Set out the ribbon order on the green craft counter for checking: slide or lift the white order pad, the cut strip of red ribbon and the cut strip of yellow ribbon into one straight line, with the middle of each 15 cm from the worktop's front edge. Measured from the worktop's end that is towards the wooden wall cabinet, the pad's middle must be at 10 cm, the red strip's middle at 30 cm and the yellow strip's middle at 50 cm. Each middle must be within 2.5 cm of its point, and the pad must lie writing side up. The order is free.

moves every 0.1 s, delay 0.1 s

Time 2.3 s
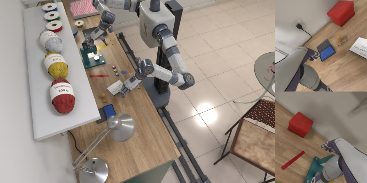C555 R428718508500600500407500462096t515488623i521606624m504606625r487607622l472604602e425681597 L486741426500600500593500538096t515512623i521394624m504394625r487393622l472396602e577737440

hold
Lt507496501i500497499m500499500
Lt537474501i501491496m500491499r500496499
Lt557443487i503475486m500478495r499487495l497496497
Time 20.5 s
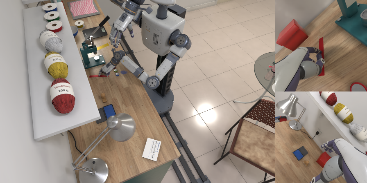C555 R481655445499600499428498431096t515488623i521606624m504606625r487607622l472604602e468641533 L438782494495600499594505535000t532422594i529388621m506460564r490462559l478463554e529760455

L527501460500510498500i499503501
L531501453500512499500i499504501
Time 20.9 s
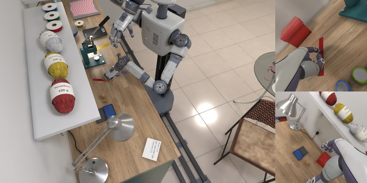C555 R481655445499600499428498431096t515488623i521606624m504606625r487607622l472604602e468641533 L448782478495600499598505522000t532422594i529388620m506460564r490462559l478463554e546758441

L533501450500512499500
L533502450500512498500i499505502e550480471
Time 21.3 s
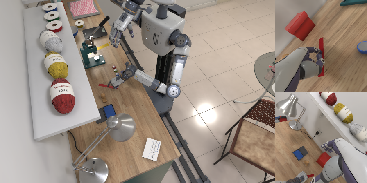C555 R481655445499600498428498431096t515488623i521606624m504606625r487607622l472604602e468641533 L461782459495600499600505505000t532422594i530389621m506460564r490462559l478463554e565751429

L531502450500512499500
L532502449500512498500
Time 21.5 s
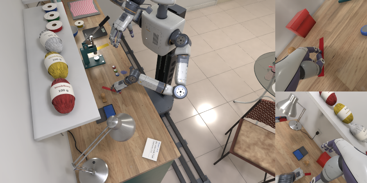C555 R481655445499600498428498431096t515488623i521606624m504606625r487607622l472604602e468641533 L467782450494600500600506496000t532422594i529389621m506460564r490462559l478463554e574747426

L531502449500513498500i498505502
L531502450500513499500
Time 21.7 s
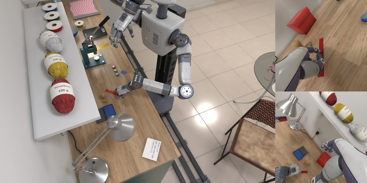C555 R481655445499600498428498431096t515488623i521606624m504606625r487607622l472604602e468641533 L473782440495600500599505487000t532422594i529389621m506460564r490462559l478463554e581743424

L530502450500512499500i499506502
L530502450500512498500
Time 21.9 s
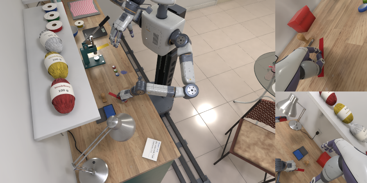C555 R481655445499600498428498431096t515488623i521606624m504606625r487607622l472604602e468641533 L480782427495600501597505477000t532422594i528390621m506460564r490462559l478463554e587740423

L530502450500513498500
L530502451500513499500
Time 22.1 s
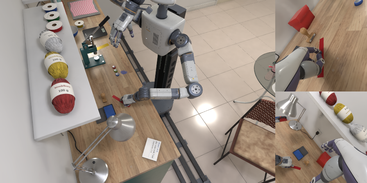C555 R481655445499600498428498431096t515488623i521606624m504606625r487607622l472604602e468641533 L486782418495600502595505469000t532422594i529391621m506460564r490462559l478463554e590738422

L530503451500513499500
L529503451499512499500
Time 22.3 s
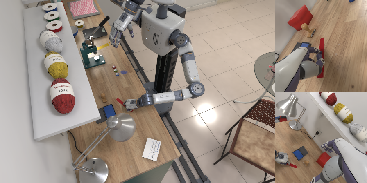C555 R481655445499600498428498431096t515488623i521606624m504606625r487607622l472604602e468641533 L490782411495600502592505462000t532422594i529391622m506460564r490462559l478463554e591737422

L529502451499512499500
L529502452499513498500
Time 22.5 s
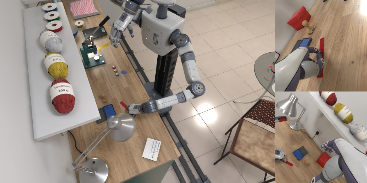C555 R481655445499600498428498431096t515488623i521606624m504606625r487607622l472604602e468641533 L497782399495600503588506453000t532422594i529390621m506460564r490462559l478463554e590736422

L528502452499513498500
L526502453499512499500i499504501
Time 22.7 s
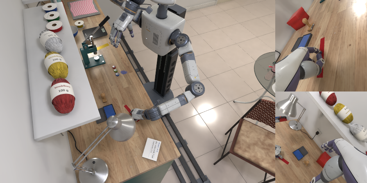C555 R481655445499600498428498431096t515488623i521606624m504606625r487607622l472604602e468641533 L501782392496600503585505447000t532422594i529391621m506460564r490462559l478463554e587735421

L525503456499511499500
L519502467499509499500
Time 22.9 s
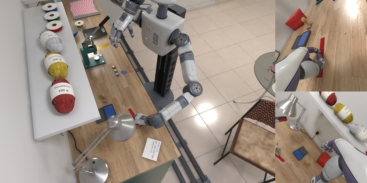C555 R481655445499600498428498431096t515488623i521606624m504606625r487607622l472604602e468641533 L506782382495600503580506441000t532422594i528391621m506460564r490462559l478463554e581734419

L514502478499507498500
L507502488i500505502
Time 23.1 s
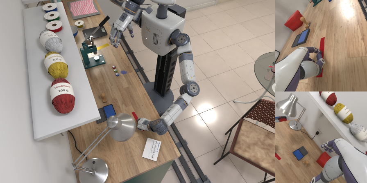C555 R481655445499600499428498431096t515488623i521606624m504606625r487607622l472604602e468641533 L510782376496600504577506436000t532422594i528390621m506460564r490462559l478463554e577732419

hold
Li500505502
